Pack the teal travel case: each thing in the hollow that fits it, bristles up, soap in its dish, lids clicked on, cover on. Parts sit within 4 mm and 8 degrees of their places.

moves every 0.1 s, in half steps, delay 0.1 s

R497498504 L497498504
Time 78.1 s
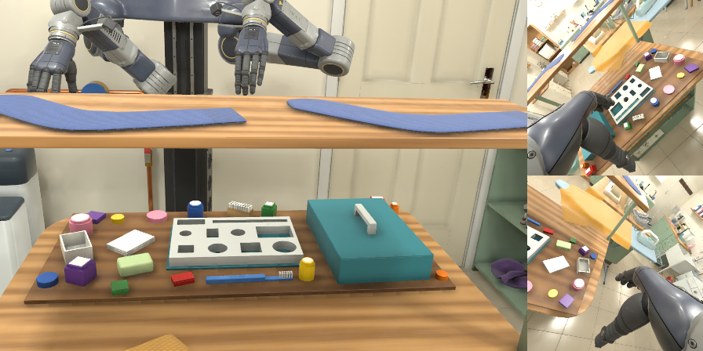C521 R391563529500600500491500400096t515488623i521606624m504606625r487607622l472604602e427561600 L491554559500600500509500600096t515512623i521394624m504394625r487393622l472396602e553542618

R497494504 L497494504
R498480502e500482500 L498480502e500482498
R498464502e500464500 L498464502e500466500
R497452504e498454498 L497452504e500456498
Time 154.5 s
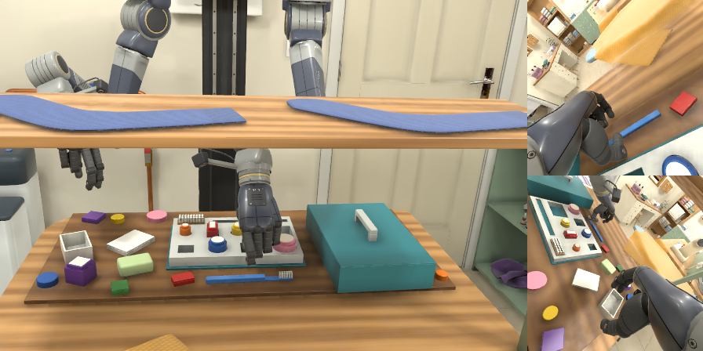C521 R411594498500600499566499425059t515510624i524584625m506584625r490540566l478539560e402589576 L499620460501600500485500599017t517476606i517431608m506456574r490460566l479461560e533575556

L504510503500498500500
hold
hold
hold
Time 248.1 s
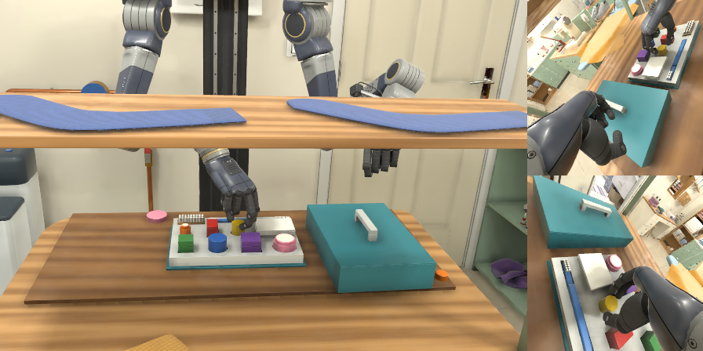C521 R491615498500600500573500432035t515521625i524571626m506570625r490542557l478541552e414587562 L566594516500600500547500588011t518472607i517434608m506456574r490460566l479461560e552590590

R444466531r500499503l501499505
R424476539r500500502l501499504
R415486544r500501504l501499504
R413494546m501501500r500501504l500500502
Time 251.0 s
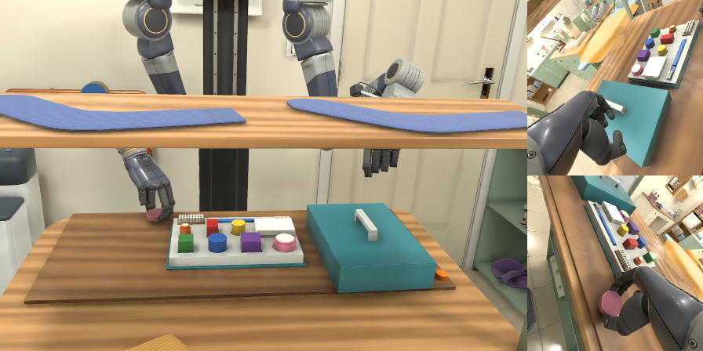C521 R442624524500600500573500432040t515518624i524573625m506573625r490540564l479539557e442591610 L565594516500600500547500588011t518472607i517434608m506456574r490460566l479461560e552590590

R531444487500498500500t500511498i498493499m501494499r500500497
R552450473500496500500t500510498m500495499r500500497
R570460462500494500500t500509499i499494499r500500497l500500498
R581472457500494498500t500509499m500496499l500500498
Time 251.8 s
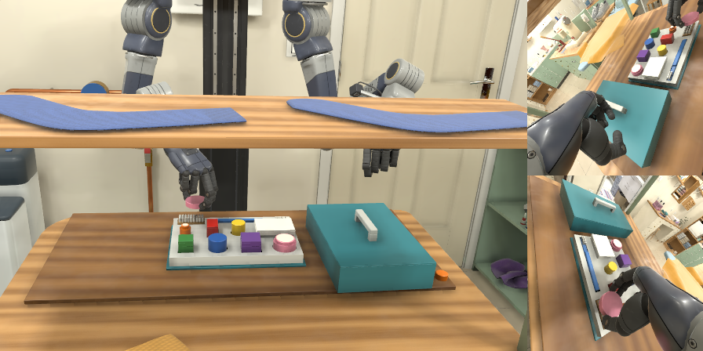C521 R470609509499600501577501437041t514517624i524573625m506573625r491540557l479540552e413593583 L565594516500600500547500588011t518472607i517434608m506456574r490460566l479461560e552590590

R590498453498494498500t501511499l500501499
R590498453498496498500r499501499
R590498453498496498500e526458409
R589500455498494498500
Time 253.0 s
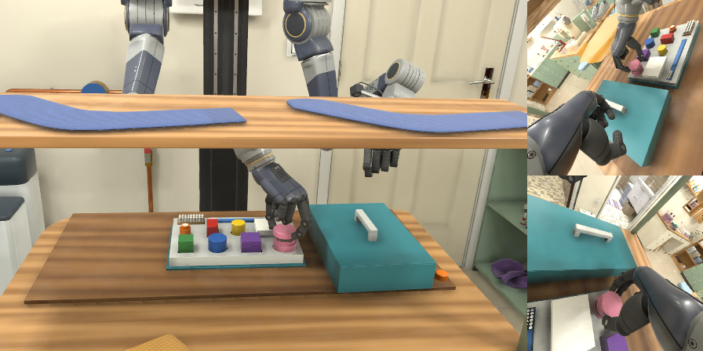C521 R517612484500600500584501445042t515516625i524573625m507573625r490543556l478542551e430571539 L566594516500600500547500588011t518472607i517434608m506456574r490460566l479461560e552590590

hold
hold
hold
R500506502498500500500t502516497i499492498m500493498l501499501
R499512504496500499500t502525494i498488497m500489497
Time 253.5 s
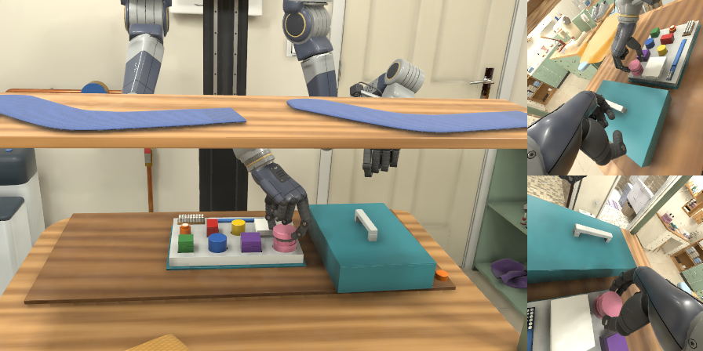C521 R516612484500600500584500445042t515516625i524573625m507573625r490543556l478542551e430572540 L566594516500600500547500588011t518472607i517434608m506456574r490460566l479461560e552590590

R499514504i498487497
R498514502t502525494i498486497m499488497l500500499
R498514502
R498514502t502524495
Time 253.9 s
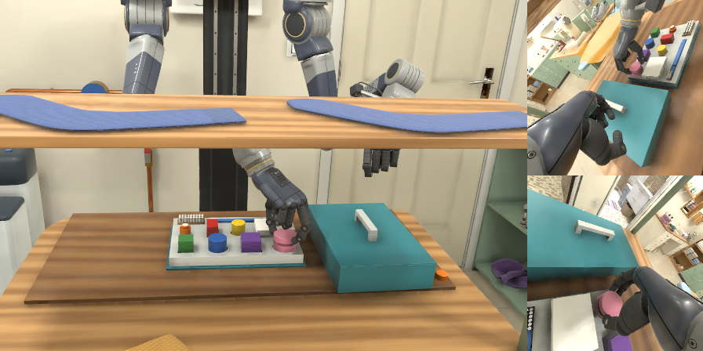C521 R517616484500600499584499445040t515518624i524573625m507573625r490543556l478541552e430573541 L566594516500600500547500588011t518472607i517434608m506456574r490460566l479461560e552590590

R498516502t502523495i498487497m500489497
R498520502500500500500t501522495m501490497
Rt501521496i499489498m501491498
Rr500500499
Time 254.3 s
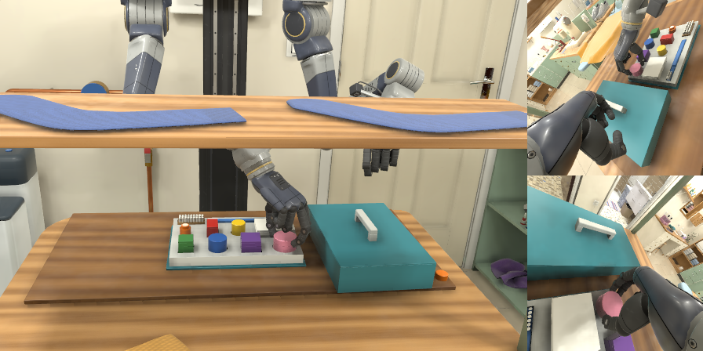C521 R517617484501600498584498445040t515517624i524572625m506572625r490543556l478541551e430573541 L565594516500600500547500588011t518472607i517434608m506456574r490460566l479461560e552590590

R495516503t501523495
Ri498489498
R497512504
R497500504
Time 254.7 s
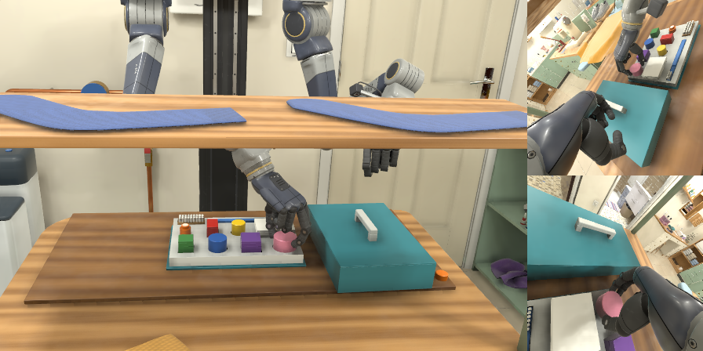C521 R517617483501600498584498445040t515516624i524572625m507572625r490543556l478541551e430573541 L565594516500600500547500588011t518472607i517434608m506456574r490460566l479461560e552590590

R495486503
R497486504
R498490502
Rt502521496
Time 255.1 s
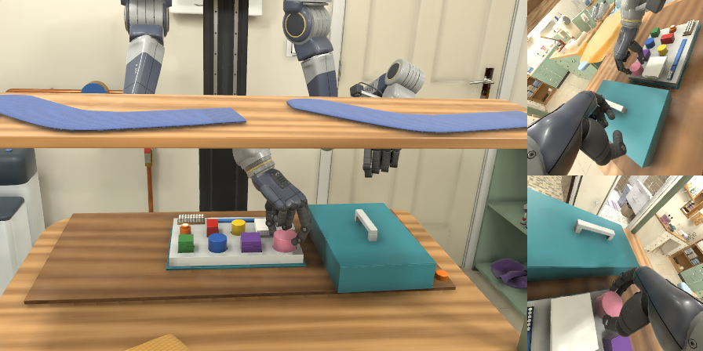C521 R517615483500600498584499445041t514517624i524572625m507573626r490543556l478541551e430573541 L566594516500600500547500588011t518472607i517434608m506456574r490460566l479461560e552590590

hold
hold
hold
Rt502520497i499489498 Lt500500501i500499502m500500501
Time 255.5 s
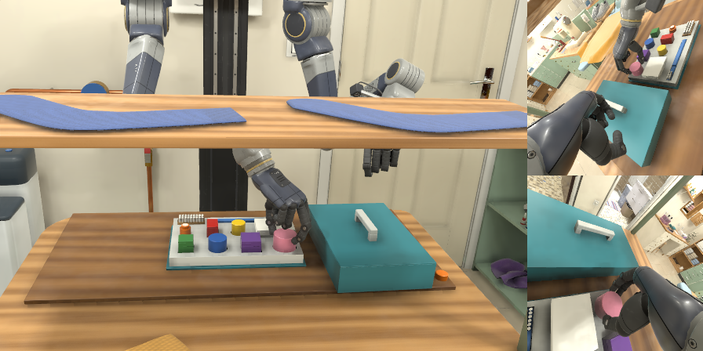C521 R517615484501600498584499445041t514517624i524572625m507573626r490543556l478541551e430573541 L566594516500600500547500588011t518472607i517434608m506456574r490460566l479461560e552590590

Lt500506509i499491511m499499510
Lt500520516i501477517m498491531
Lt499533516i504466514m499463547
Lt500531509i504473506m500442540
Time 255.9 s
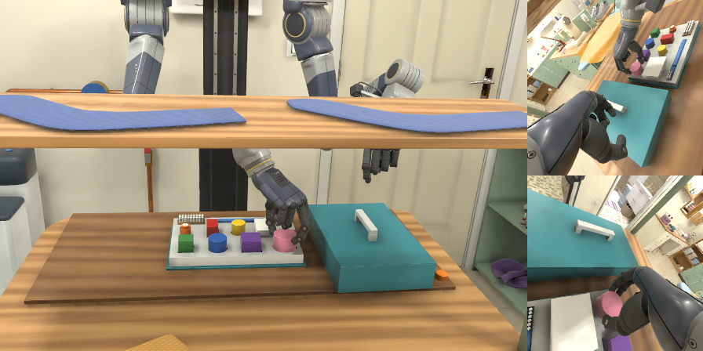C521 R517615484501600498584499445041t515517624i524572626m507572626r490543556l478541551e430573541 L566594516500600500547500588032t518483619i517418623m505454595r490460566l479461560e552590590

Lt499521501i506487500m502453520
Lt498510498i504494499m502472503
Lm501487499
hold
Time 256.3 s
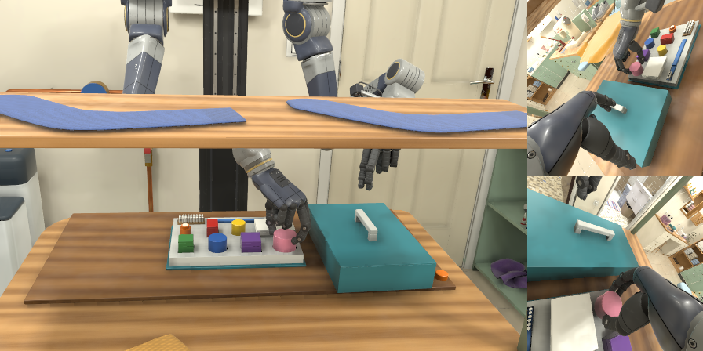C521 R517615484500600498584499445041t515517625i524572626m507572626r490543556l478541551e430573541 L566594516500600500547500588096t516510624i523396625m506400625r490460566l479461560e552590590

Rt503519496i498490498m499492497
Rt503518497i498491498 Lm500499500
Rt502517497m500493498
hold
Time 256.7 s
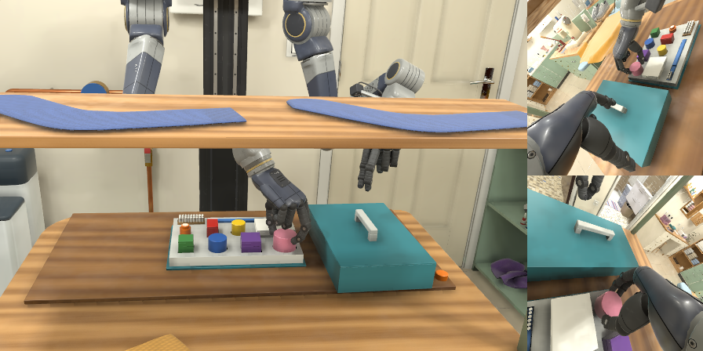C521 R517615484500600498584499445041t516517625i524572626m506572625r490543556l478541551e430573541 L566594516500600500547500588096t515512623i524396625m506394625r490460566l479461560e552590590

Rt500518497
R497502504t500510499i499495499m500496499 L506498491500498500500t500489501i500508501m500508500
R497508504t500501500i500499500m500499500 L520498465500490500500t500484501i500512500m500512500
R498510502t501499500i500501500m500501500 L537500440500482500500i500510500m500512500
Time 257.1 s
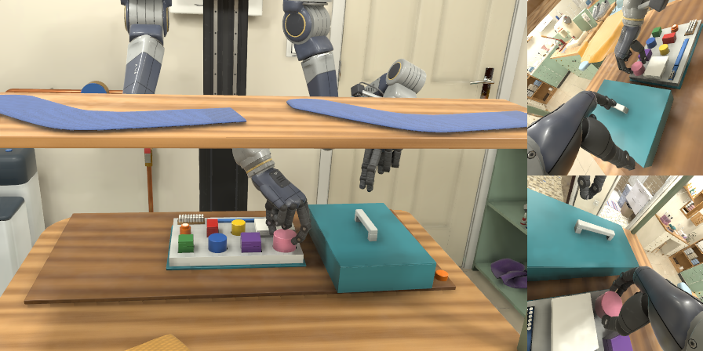C521 R517616484501600498584498445042t516516625i524573626m506573625r490543556l478541551e430573541 L567594514500600500546500589092t515506624i524401626m506398625r490460566l479461560e553589590

Rt501497500i500503500m500502500 L549500419500478500500t500488500m500512500
R497498504t501497500i500504500m500504500 L554498412498476500500t500487500i500508499m500512500
R497490504t500494500i500508500m500509500r500499502l500499501 L554498410498476500500t500492500i500511500m500512500
R498474502i500508500m500509500r500498504l500499503 L554500410498474498500t500494500i500512500m500511500
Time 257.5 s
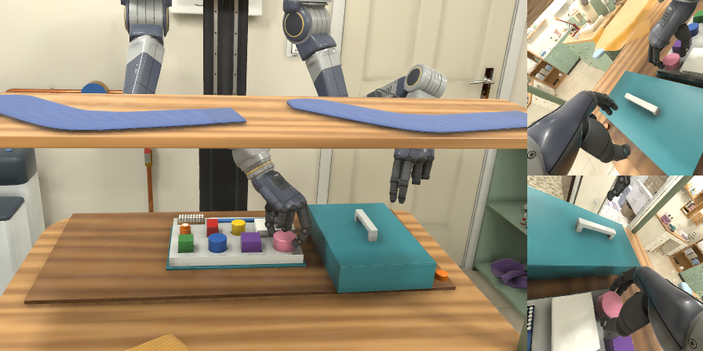C521 R517616484500600498584499445048t516513625i524576626m506576626r490543556l478541551e430573541 L578595496499600500531500595062t515489624i523412625m506413625r490460566l479461560e559584580

R498448502t499498500r500497505l501498506e495482483 L554506410498474498500t500497500i500505500m500505500
R485430503r500499506 L552520414498476500500t500497500i500505500m500504500
R460422507500502500500 L549540419498478500500t500501500i500501500m500501500
R433430511500504500500r500500504l500500502 L537562438496482497500t500497500i500503500m500503500r500500499l500500499
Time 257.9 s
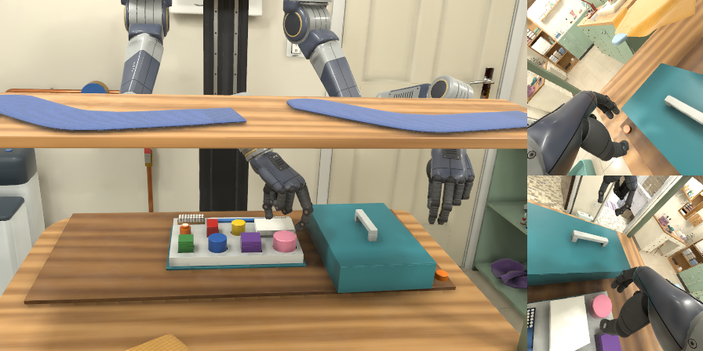C521 R513602484501600498583498445059t516510625i524583626m506584626r490541563l479539557e426571539 L591600474499600501511499599048t515485624i523421626m506422625r490460566l479461560e565572565

R410448513500506500500r500500502l500500502 L520580465496490497500t500499500m500501500r499500500l500499500
R398468514502508500500r500500502 L506584487498494498500t500496500i500502500m500502500r500500499
R394482516502508500500r500500502l501500502e441522532 L500570498t500499500m500499500r500500501l500500501
R394492516502508500500 L497548504m500499500
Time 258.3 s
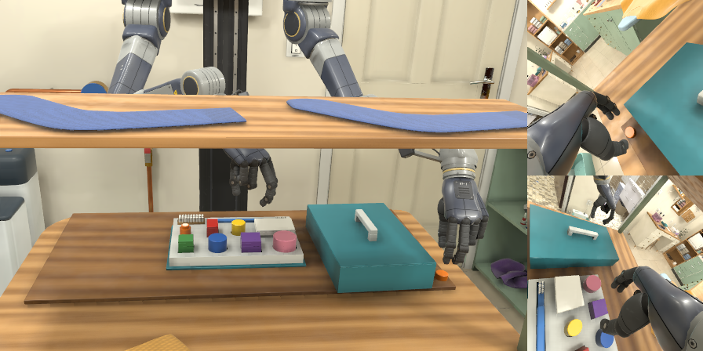C521 R495595486501600498580498441059t515510625i524583626m506584626r490541565l478539558e417574543 L595615469500600501506499600045t515483624i523423626m506423625r490460566l479460560e564571563

R394498516502508500500 L497522504m500499500
R394500516502506502500
R392500515502506502500 Ll500500499
R392500515502508500500
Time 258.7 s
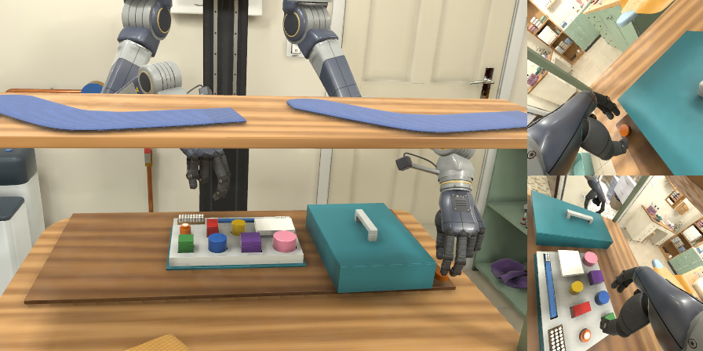C521 R469594490501600498577498436059t515510625i524583626m506584626r490541566l479539559e404582557 L595620469500600500505500600045t515483624i523423626m506422625r490460567l479461560e563572564

R394502516502508500500e469514549
R394502514502506502500
R392500515502506500500
R394500516502508500500
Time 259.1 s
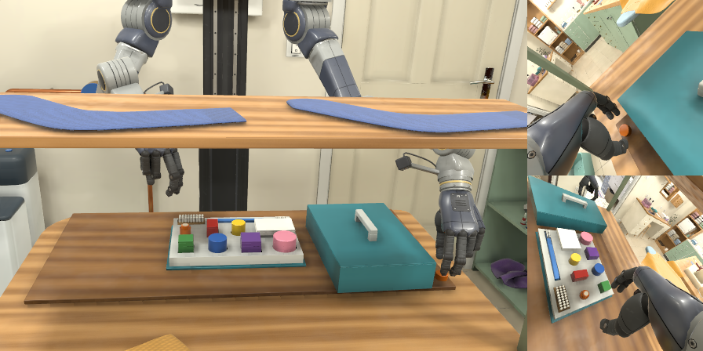C521 R449594493500600499573499432059t515510625i524583626m506584626r490541566l479539559e399585566 L594620469500600500505500600045t515483624i523423626m506422625r490460567l478461559e563572564

R396500514502508500500
R396500514502508502500
R396500514502508502500
R406500514502506500500e478496519
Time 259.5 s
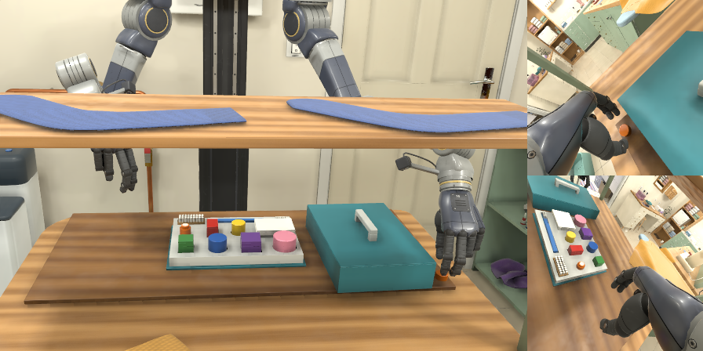C521 R426594496500600499569499428059t515510625i524583626m506584626r490541566l479539559e397587574 L594620469500600500505500600045t515483624i523423626m506422625r490460567l478461559e563572564

R423500511500504500500
R448498509500504502500
R477498506 L500500502
hold
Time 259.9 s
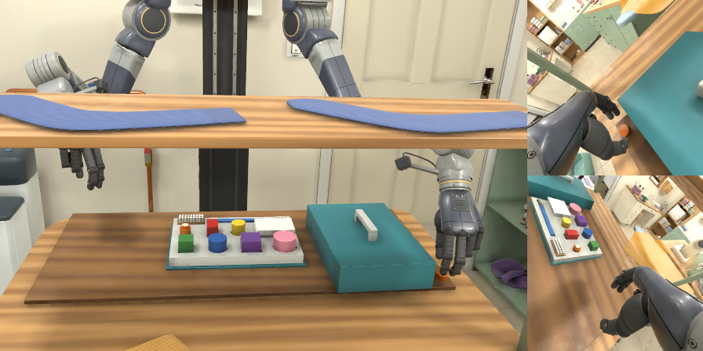C521 R411594498500600500566500425059t515510625i524583626m506584626r490541566l479539559e394586578 L594620469500600500505500600045t515483624i523423626m506422625r490460567l478461559e563572564

hold
hold
hold
hold
L499496504
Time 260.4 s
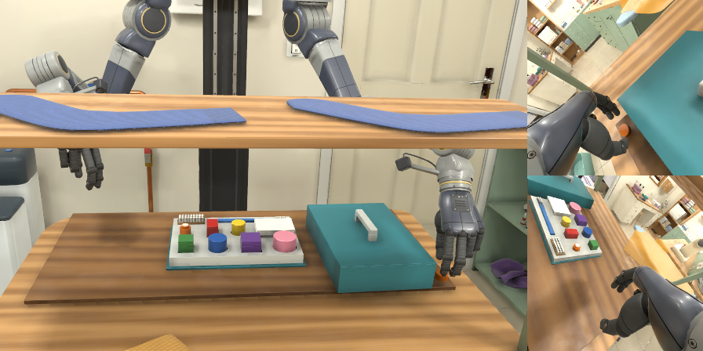C521 R411594498500600500566500425059t515510625i524583626m506584626r490541566l479539559e394586578 L594620469500600500505500600045t515483624i523423626m506422625r490460567l478461559e563572564

hold
hold
hold
L500522502t500493500i500508500m500508500
L499542504t500488500i500512500m500512500
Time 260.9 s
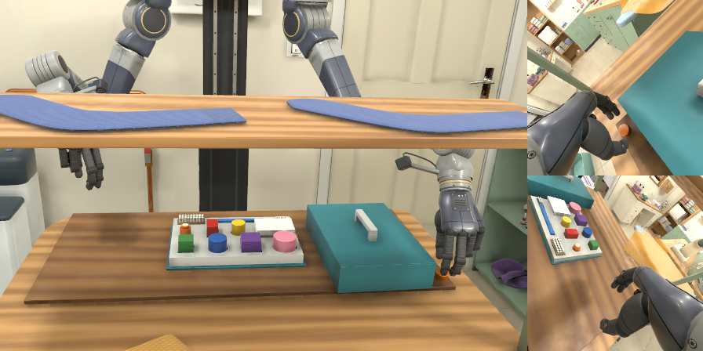C521 R411594498500600500566500425059t515510625i524583626m506584626r490541566l479539559e394586578 L594620469500600500505500600045t515483624i523423626m506422625r490460567l478461559e563572564

L497534504t500488500i500513500m500512500
L500512502t500489500i500506500m500511500
L500502502t500496500i500506500m500505500
Lt500496500m500504500
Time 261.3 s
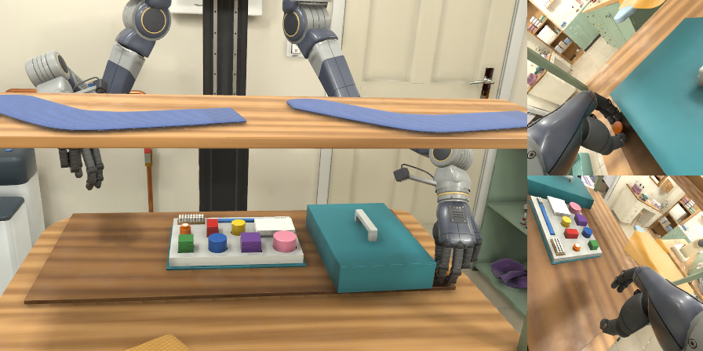C521 R411594498500600500566500425059t515510625i524583626m506584626r490541566l479539559e394586578 L594626469500600500506500600021t515472625i524436626m506435626r490460567l478461559e563572563

R502500502 Lt500494498i500504499m500503498r500500499
Lt501483494i499508497m500508496r500500497l500500498
Lt501490497i499503499m500504498l501500497
Lt501488496i499504498m500504498r500500497
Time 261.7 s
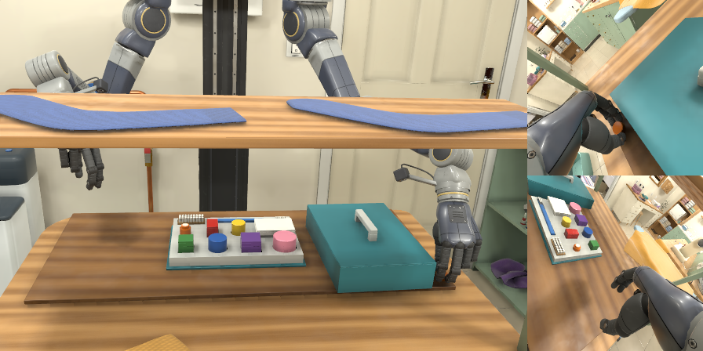C521 R411594498500600500566500425059t515510625i524583626m506584626r490541566l479539559e394586578 L594626469500600500505500600017t515470624i524439625m507438625r490460565l478461558e563572563

Lt502482494i499507497m499508497r500500497l501499497
L499496504t502480493i499508497m499509496r500500497
L499480504t502479493i498510497m499510496r500500497l500499498
L500460502t502478492i498511496m500511495r500500497l500500498
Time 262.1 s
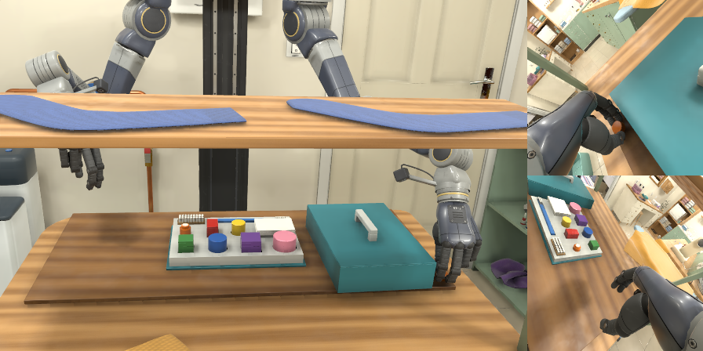C521 R411594498500600500566500425059t515510625i524583626m506584626r490541566l479539559e394586578 L594626469500600500505500600016t516469624i524439625m506438625r490460562l479460555e563572563

L498440502l500500498
L491426505r500499497l500499498
L466424508500504500500l500499498
L439432514500506500500e492514511
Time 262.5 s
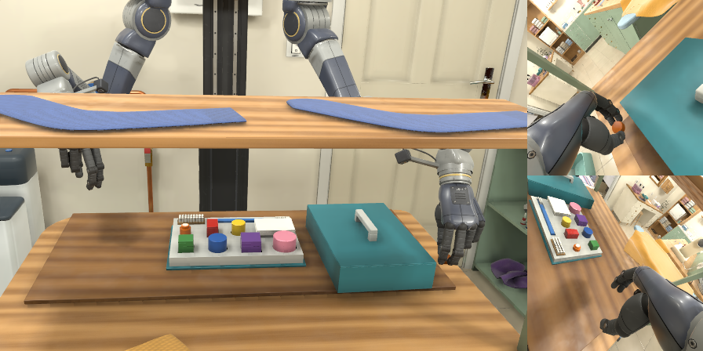C521 R411594498500600500566500425059t515510625i524583626m506584626r490541566l479539559e394586578 L594614469500600500505500600015t515469624i524439625m507438625r490460559l479460553e563572564

L418450518500506500500t502480493i498510497r500499499l500499499
L405468520500508500500
L399482521502508502500t502481493i498509497m499510496r499499499
L399490521502508502500t502481494r499499499
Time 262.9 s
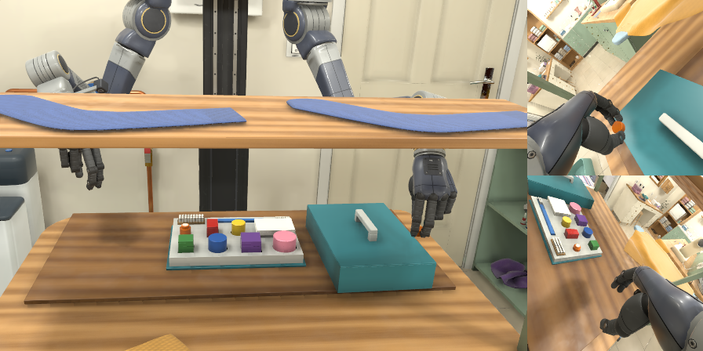C521 R411594498500600500566500425059t515510625i524583626m506584626r490541566l479539559e394586578 L577603473501600499510501599015t515469624i524439625m507438625r490458557l478458551e559577568

L399496521500508500500t502482494
L397498520500508500500r500499499
L397498522500508502500
L399500523502508500500
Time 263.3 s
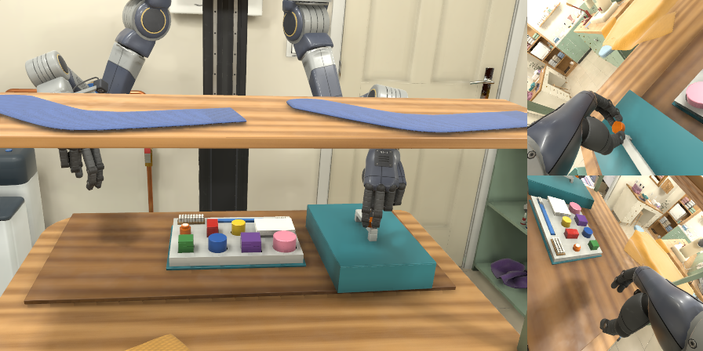C521 R411594498500600500566500425059t515510625i524583626m506584626r490541566l479539559e394586578 L554602477501600499516501599015t516469624i524439625m506438625r490458556l478458551e552583572

L399500521502508500500t502483494m500509496
L399498521500508502500
L401500521500508500500
L401500521500508500500t502482494
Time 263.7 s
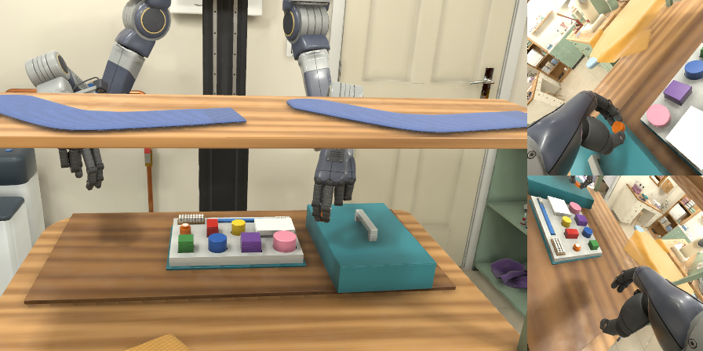C521 R411594498500600500566500425059t515510625i524583626m506584626r490541566l479539559e394586578 L532602481500600500522500598016t516469624i524439625m506438625r490457556l478458551e545586575

L399500523500508502500
L399498521500508502500t502480493m500510496
L399498521500508500500e486496489
L399498521500508500500
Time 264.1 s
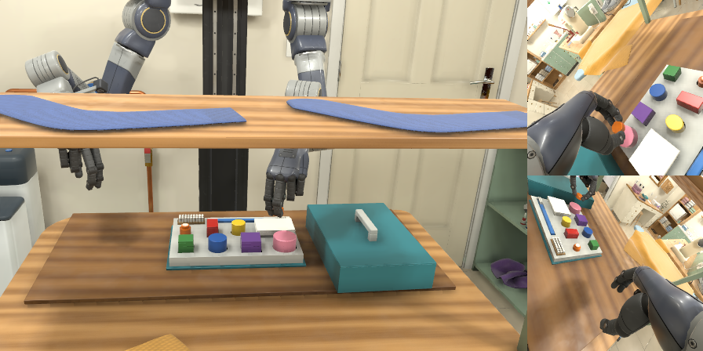C521 R411594498500600500566500425059t515510625i524583626m506584626r490541566l479539559e394586578 L509602486500600500528500596016t516469624i524439625m506438625r490457556l478458551e540588575

L401500521500508500500
L400502523500508500500
L401506521500508502500
L403514521500508502500
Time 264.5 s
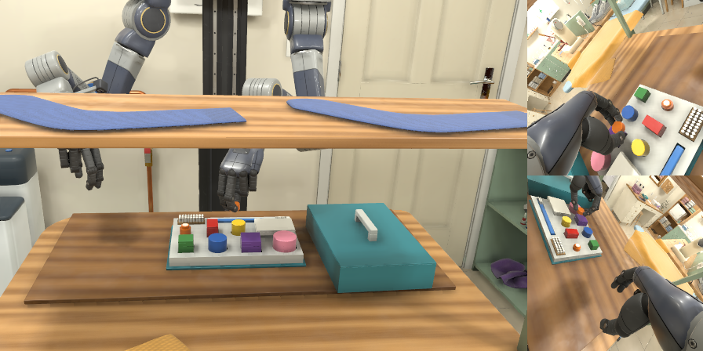C521 R411594498500600500566500425059t515510625i524583626m506584626r490541566l479539559e394586578 L484602491500600500534500594016t516469624i524439625m506438625r490457556l478458551e534586571

L411522519500508500500t502481494
L426530517500506500500
L451536514
L474536508500502502500
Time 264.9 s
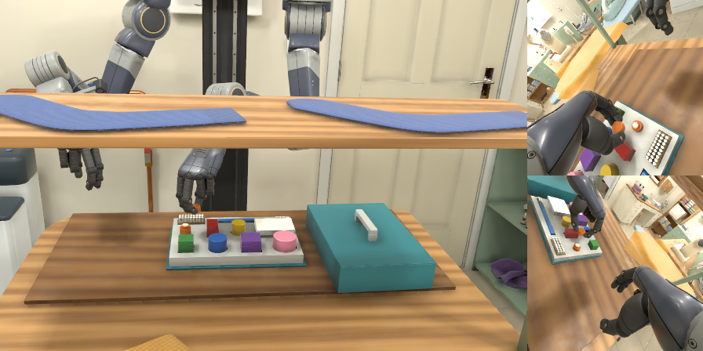C521 R411594498500600500566500425059t515510625i524583626m506584626r490541566l479539559e394586578 L467607494501600500539500592016t516469624i524439625m506438625r490457556l478458551e529585569

L491524505
hold
hold
Lt502482494m499509496
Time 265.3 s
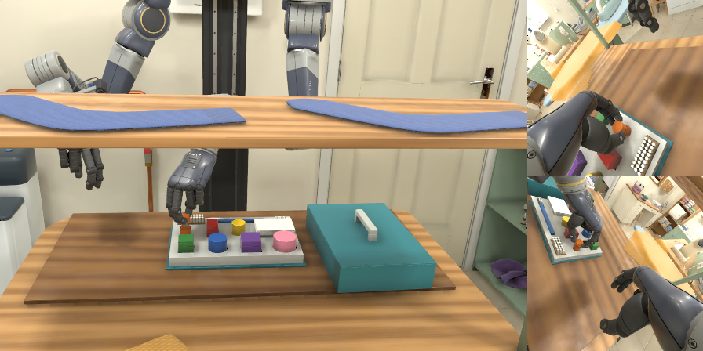C521 R411594498500600500566500425059t515510625i524583626m506584626r490541566l479539559e394586578 L463612495500600500540500592016t516469624i524439625m506438625r490457556l478458551e528586570

hold
hold
hold
L504498501
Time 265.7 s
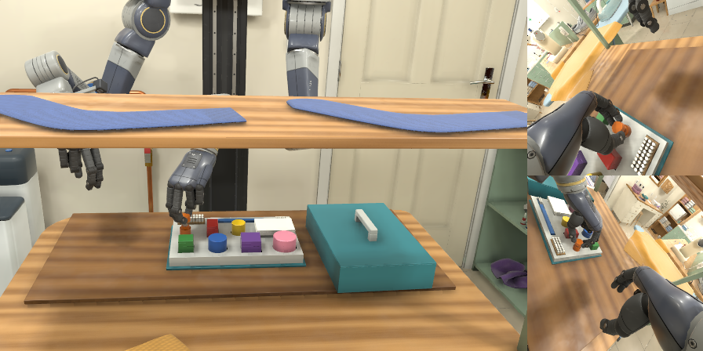C521 R411594498500600500566500425059t515510625i524583626m506584626r490541566l479539559e394586578 L463612495500600500540500592016t516469624i524439625m506438625r490457556l478458551e528586570

hold
hold
hold
L501506504t503472489i497514495m500514494
L501512504t504469487i497515494m500515493
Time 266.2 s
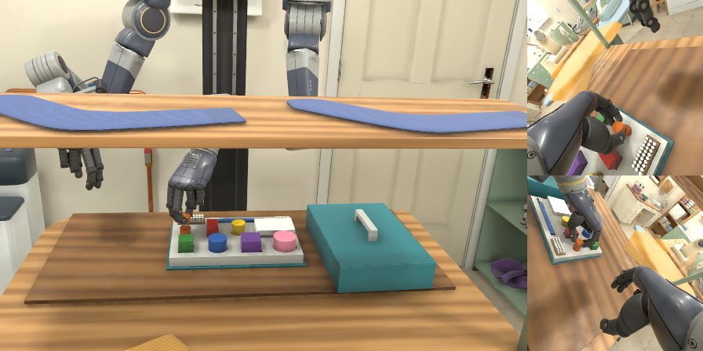C521 R411594498500600500566500425059t515510625i524583626m506584626r490541566l479539559e394586578 L463612495500600500540500592015t516469624i524439625m506438625r490457556l478458551e528586570

L501516504t504468486i497517494m500517493
L502516502
L502514502
L502514502t503470487i497515494m498516492
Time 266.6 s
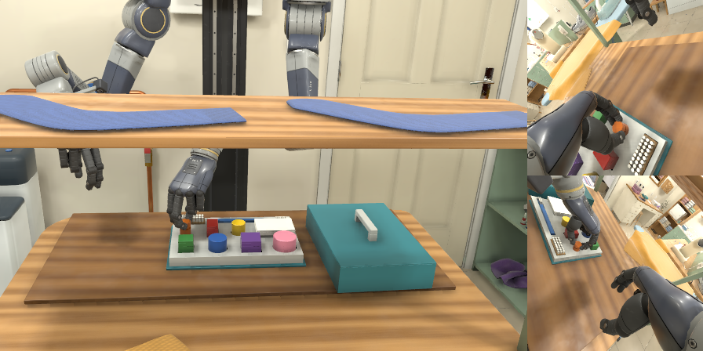C521 R411594498500600500566500425059t515510625i524583626m506584626r490541566l479539559e394586578 L463616495500600500540500592015t516469624i524439625m508438625r490457556l478458551e528586571

L501516504t503473489i498514495m498515493
L503520505t502475490i498513495m498513494
L503518505t502476491i498512496m499512495
hold
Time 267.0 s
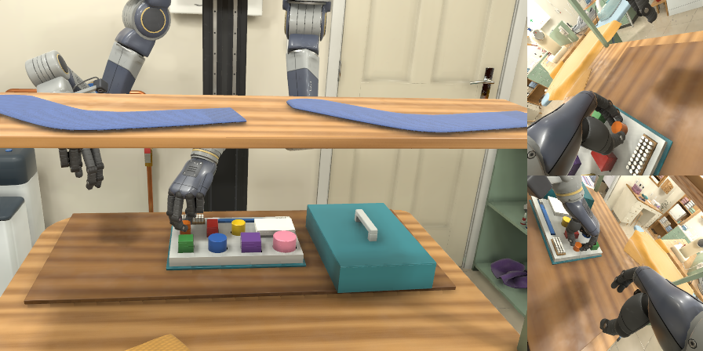C521 R411594498500600500566500425059t515510625i524583626m506584626r490541566l479539559e394586578 L463617495499600499540501592014t515469624i524440625m506439624r490457556l478458551e528587572

Lt503475491m500511496
Lt503474490
L503514505
L503500505
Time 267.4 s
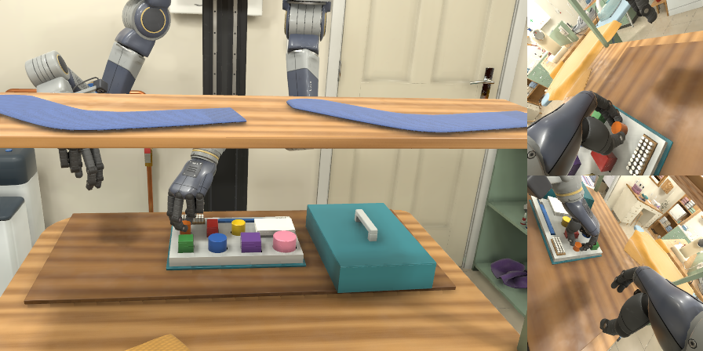C521 R411594498500600500566500425059t515510625i524583626m506584626r490541566l479539559e394586578 L463617495499600499540501592015t515470624i523440625m506439624r490457556l478458551e528587572

L503486505
L501484504
L501490504
hold
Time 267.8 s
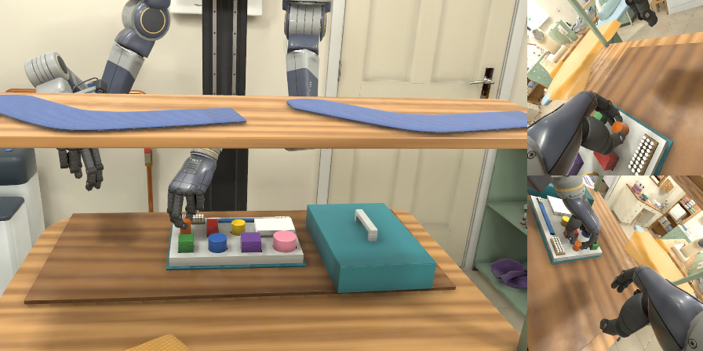C521 R411594498500600500566500425059t515510625i524583626m506584626r490541566l479539559e394586578 L463615495500600500540500592015t515469624i523440625m506438625r490457556l478458551e528586571

hold
Lt503476491
hold
hold
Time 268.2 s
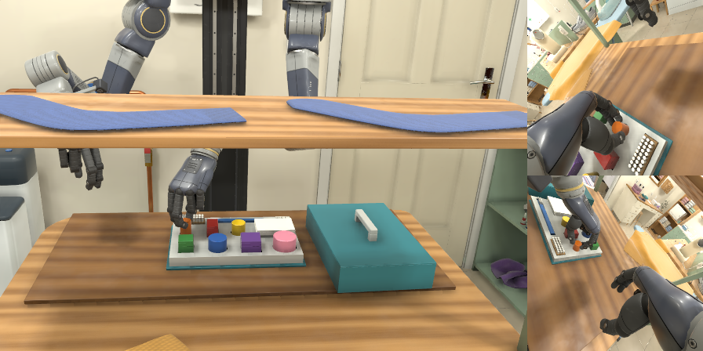C521 R411594498500600500566500425059t515510625i524583626m506584626r490541566l479539559e394586578 L463615495500600500540500592015t515469624i523439625m506438625r490457556l478458551e528586571

L502504502t502482494i499509497m500509496
L502510502t500494499i500503499m500503499
L502508502t500501500i500499500m500499500
Lt500502500i499498500m500498500
